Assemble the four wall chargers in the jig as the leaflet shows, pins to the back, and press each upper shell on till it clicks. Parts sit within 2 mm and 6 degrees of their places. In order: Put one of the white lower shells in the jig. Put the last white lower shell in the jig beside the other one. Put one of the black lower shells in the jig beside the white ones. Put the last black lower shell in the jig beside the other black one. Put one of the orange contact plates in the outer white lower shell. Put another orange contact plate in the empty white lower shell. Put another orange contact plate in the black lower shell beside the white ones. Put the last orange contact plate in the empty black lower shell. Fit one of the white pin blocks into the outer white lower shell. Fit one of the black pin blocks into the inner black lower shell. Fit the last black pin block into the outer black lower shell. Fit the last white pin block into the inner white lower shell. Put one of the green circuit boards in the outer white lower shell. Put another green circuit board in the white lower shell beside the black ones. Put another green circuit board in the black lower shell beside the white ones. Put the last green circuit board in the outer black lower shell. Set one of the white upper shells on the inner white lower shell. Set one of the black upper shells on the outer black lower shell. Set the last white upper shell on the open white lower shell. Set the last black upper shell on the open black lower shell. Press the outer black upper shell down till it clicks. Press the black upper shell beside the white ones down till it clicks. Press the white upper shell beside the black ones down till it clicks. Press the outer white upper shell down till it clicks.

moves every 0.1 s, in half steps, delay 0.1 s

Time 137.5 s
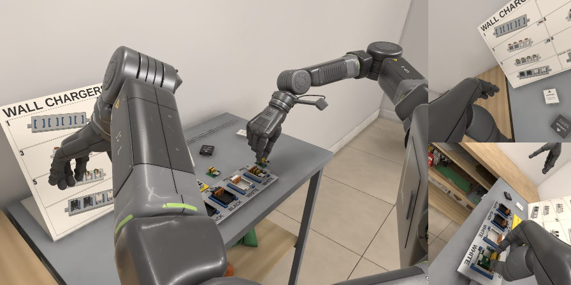C529 R530617433490599497431491428002t515534625i516559626m507544565r490542558l479541553e620559485 L453583355500600500591500458096t515512623i521394624m504394625r487393622l472396602e498557272

R447508449499498506500e426478486
R471508474
hold
hold
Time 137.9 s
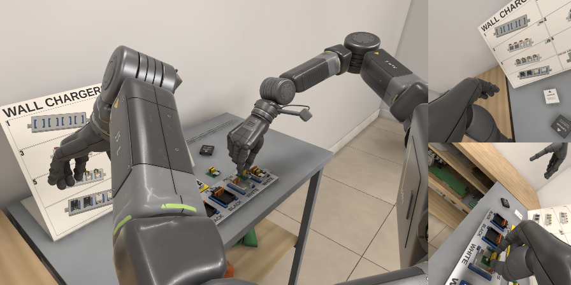C529 R519618422488599496432489427002t515534625i516559626m507544565r490542558l479541553e604554482 L453583355500600500591500458096t515512623i521394624m504394625r487393622l472396602e498557272

hold
hold
hold
hold
R501500502
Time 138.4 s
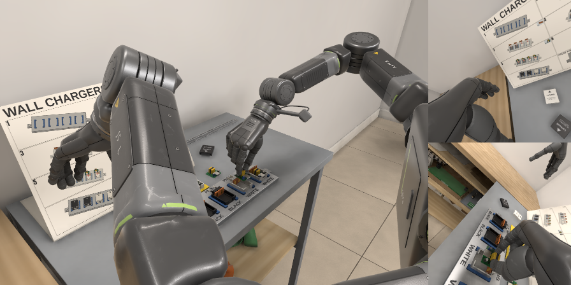C529 R518618422487599496432488427002t515534625i516559626m507544565r490542558l479541553e604554482 L453583355500600500591500458096t515512623i521394624m504394625r487393622l472396602e498557272

hold
R503498500
hold
hold
R502508499498500501500
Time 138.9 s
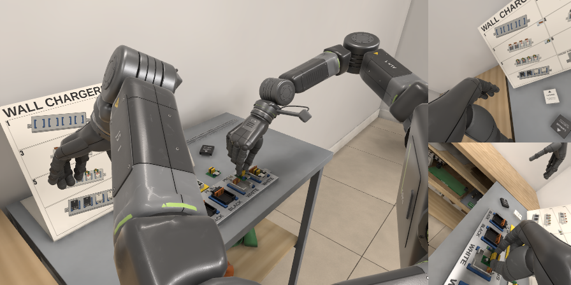C529 R519618422487599496432488427002t515534625i516559626m507544565r490542558l479541553e604554482 L453583355500600500591500458096t515512623i521394624m504394625r487393622l472396602e498557272

R502518499
R503524500
R501520502
R500514500
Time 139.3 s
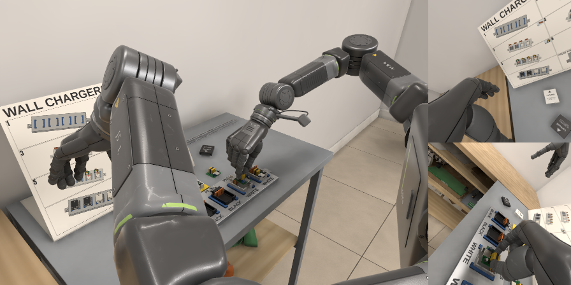C529 R519622423487599495432487427002t515534625i516559626m507544565r490542558l479541553e604557482 L453583355500600500591500458096t515512623i521394624m504394625r487393622l472396602e498557272

R502510499
R504504499
R507502500
R504502499502500489500
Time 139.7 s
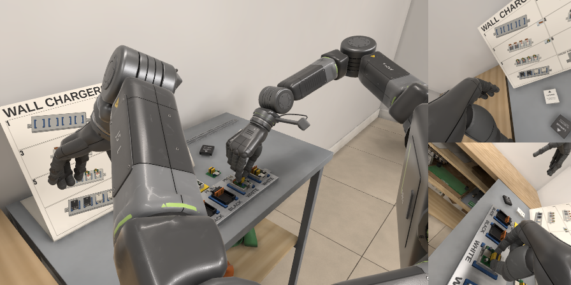C529 R519624423487599495432487427002t515534625i516559626m507544565r490542558l479541553e603557482 L453583355500600500591500458096t515512623i521394624m504394625r487393622l472396602e498557272

R499506498503500480500
R493506497504500478500t502510498
R493504497501500484500
hold
